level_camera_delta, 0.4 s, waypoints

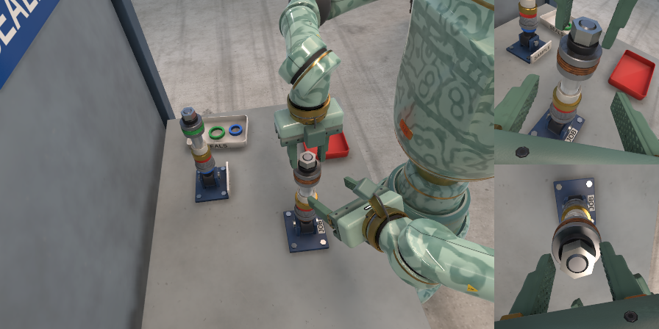R 60 505 428, 1 100 0, 98 -1 20, 46. L 99 532 359, -42 43 80, 88 0 47, 74. Base. Camera 1562, -9 76 64, 99 12 0

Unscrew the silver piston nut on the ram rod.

R500500500500546499454 L500500500500500500500 B500500500
